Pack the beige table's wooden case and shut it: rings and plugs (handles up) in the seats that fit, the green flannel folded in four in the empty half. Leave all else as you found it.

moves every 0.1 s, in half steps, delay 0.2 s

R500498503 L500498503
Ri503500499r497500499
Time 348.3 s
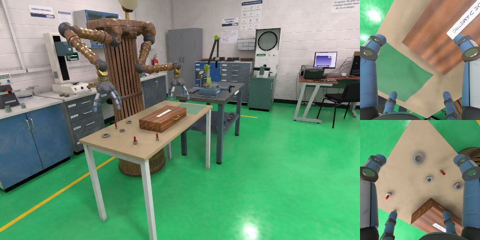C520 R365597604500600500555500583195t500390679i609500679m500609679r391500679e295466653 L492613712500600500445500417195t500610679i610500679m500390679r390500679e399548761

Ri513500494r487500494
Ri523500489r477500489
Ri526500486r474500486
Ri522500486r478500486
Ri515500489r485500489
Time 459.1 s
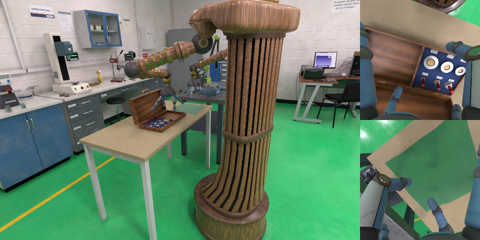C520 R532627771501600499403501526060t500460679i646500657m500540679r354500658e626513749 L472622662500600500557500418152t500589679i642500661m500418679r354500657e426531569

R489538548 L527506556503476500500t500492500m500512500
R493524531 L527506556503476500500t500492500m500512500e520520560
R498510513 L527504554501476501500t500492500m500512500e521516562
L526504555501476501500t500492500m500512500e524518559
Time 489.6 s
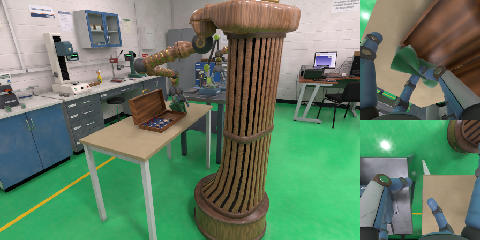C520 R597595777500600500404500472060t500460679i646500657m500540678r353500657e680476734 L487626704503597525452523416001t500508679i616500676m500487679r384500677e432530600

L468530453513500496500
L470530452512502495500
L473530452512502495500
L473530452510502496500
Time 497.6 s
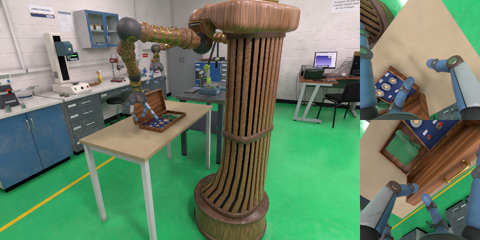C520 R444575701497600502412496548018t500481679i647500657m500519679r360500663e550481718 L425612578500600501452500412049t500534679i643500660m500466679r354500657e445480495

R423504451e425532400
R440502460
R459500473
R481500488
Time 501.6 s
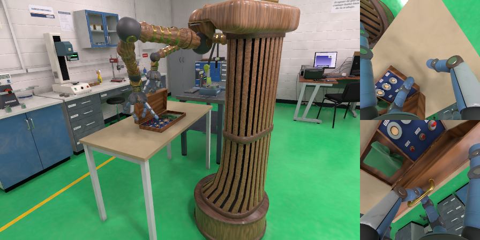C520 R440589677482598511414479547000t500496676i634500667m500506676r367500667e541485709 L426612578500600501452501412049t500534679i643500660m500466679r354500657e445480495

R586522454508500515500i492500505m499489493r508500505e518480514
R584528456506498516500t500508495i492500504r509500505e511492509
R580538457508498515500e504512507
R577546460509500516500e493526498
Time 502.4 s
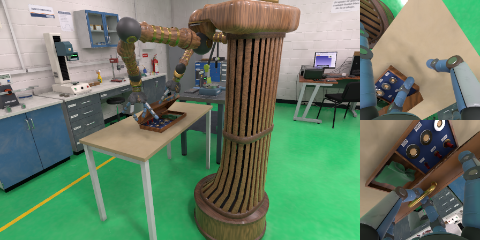C520 R473605659458588523423452542000t500496676i618500676m500505676r383500676e548482715 L426612578500600501452501412049t500534679i643500660m500466679r354500657e445480495

R554580473511500517500m500490494e480594478 Le497504503
R546584477511500517500r500500501e480598472
R539584481509500516500e498616480
R532580487511500515500t500506496m501488492e523632495
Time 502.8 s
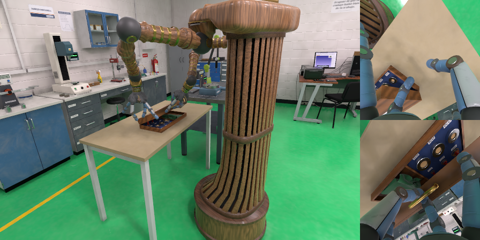C520 R483622653447580529430440538000t500497676i616500677m500505676r384500676e544500713 L426612578500600501452500412049t500534679i643500660m500466679r354500657e445480495

R523568493508500512500m501488492r501500500e535622500
R516550496505502509500e529588496
R511536498504500507500t500505497e513552491
R509530498505500506500e503536486
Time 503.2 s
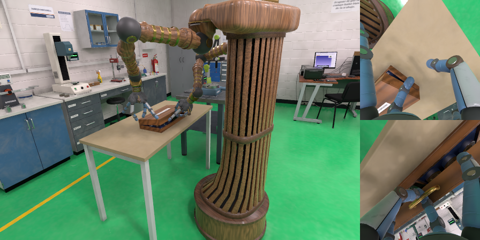C520 R488638651440573533436431535000t500497675i616500677m500504676r385500677e548526711 L426612578500600501452500412049t500534679i643500660m500466679r354500657e445480495

R507522499e499524487
Re499508496
hold
hold
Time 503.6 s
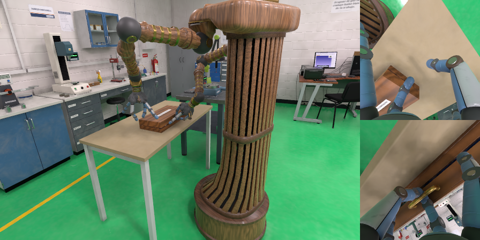C520 R489643650437570534439428534000t500495677i616500677m500505676r385500677e550534709 L426612578500600501452501412049t500534679i643500660m500466679r354500657e445480495

R504502502t500504498i510500495m500493496r490500495
Rt500499500i517500491m500501500r483500491
Rt500494501i523500486m500507502r483500491
Rt500489501i519500487m500511502r484500489
Rt500492500i510500492r486500489
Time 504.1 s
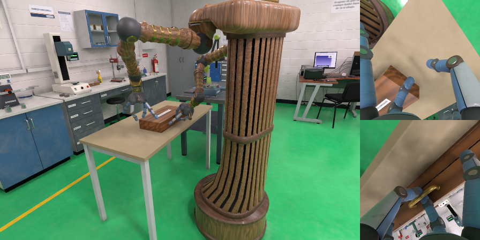C520 R489644650437570535439428533000t500493678i624500673m500506677r377500673e550535709 L426612578500600501452500412049t500534679i643500660m500466679r354500657e445480495

Ri506500494r488500491
Rt500498500i505500496m500504501r493500495
R500498500i503500497m500504501r497500497
R504494499m500504502
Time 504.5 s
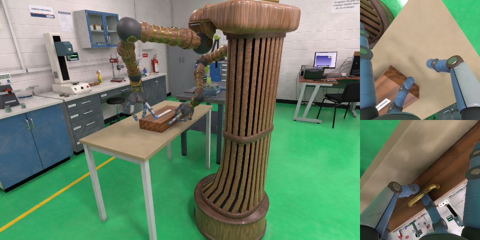C520 R489644650437570535439428533011t500483678i640500663m500514678r358500660e550535709 L426612578500600501452500412049t500534679i643500660m500466679r354500657e445480495

R515482492i505500496m500505502r499500499
R529468487t500496500m500507501e498488504
R547452489499500499500t500491501m500509500e502476514
R557442500496500493500t500486500i505500496m500513499e513464529 L504498499
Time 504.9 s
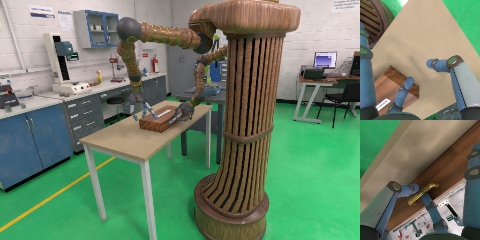C520 R491642650437570535439428533015t500483678i639500664m500518679r355500658e550534710 L426612578500600501452500412049t500534679i643500660m500466679r354500657e445480495

R558442525492500485500t500484500m500516500e532444552
R559446549491500481500t500486500m500514500e546424569
R558448561488502478500e557414572
R555450563487502477500m500505500e565404571
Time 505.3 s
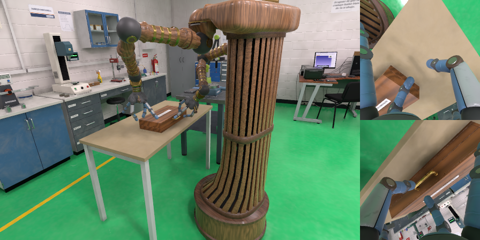C520 R502631650441574532434433535042t500469679i645500658m500530678r354500657e554526717 L426612578500600501452501412049t500534679i643500660m500466679r354500657e445480495

R552452561487500477500e567400561
R550456555488500478500e564408547
R539464543492502483500e551426535
R527476530495502488500e534448520
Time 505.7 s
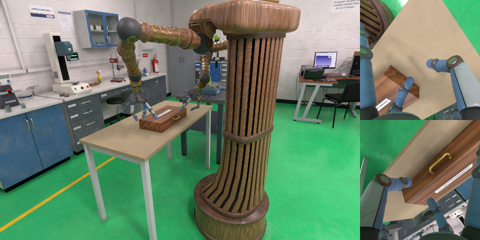C520 R514620664455586524425448541060t500460679i646500657m500539679r354500657e568506732 L426612578500600501452501412049t500534679i643500660m500466679r354500657e445480495

R515490516496500493500e518472508
Re506486503
hold
hold
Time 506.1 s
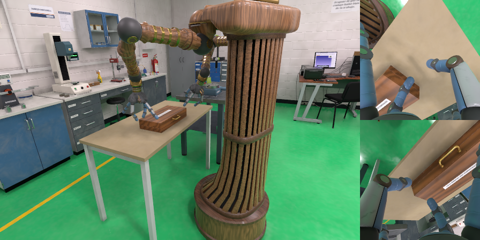C520 R521615670463591520420458543060t500460679i646500657m500540679r354500657e576494737 L426612578500600501452501412049t500534679i643500660m500466679r354500657e445481495

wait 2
R503498500
R501498501
hold
R503500500
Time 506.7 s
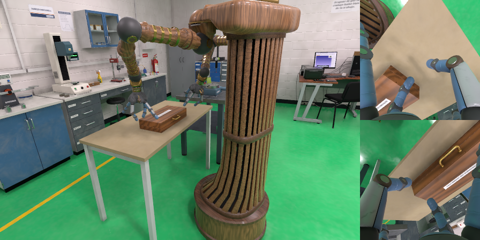C520 R520615670463591520420458543060t500460679i646500657m500540679r354500657e576494737 L426612578500600501452500412049t500534679i643500660m500466679r354500657e445480495

hold
hold
hold
hold
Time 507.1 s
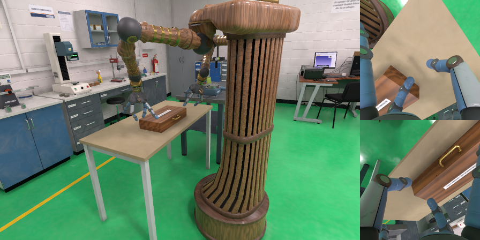C520 R520615671463591520420458543060t500460679i646500657m500540679r354500657e576494738 L426612578500600501452500412049t500534679i643500660m500466679r354500657e445480495

hold
hold
hold
hold
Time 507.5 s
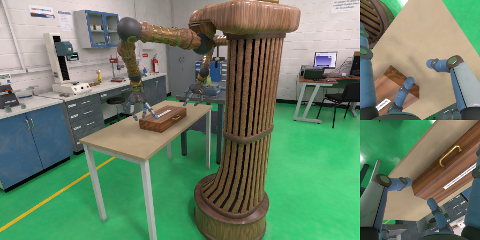C520 R520615671463591520420458543060t500460679i646500657m500540679r354500657e576494738 L426612578500600501452500412049t500534679i643500660m500466679r354500657e445480495

done
